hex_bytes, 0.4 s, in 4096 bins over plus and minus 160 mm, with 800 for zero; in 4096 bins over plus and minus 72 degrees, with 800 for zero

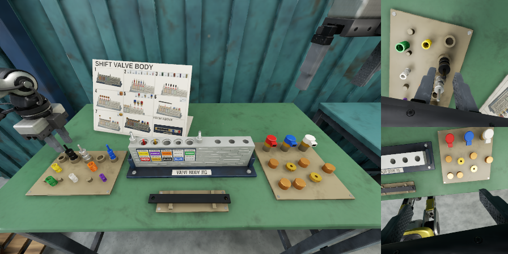R 263 108 263, 0 100 0, 99 0 14, 110. L -412 349 331, 0 100 0, -1 0 100, 30. Base. Head -8 40. Camera 441, 0 64 77, 100 0 0

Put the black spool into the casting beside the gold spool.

800800800800800800000800800800800800800FFF800800800800800
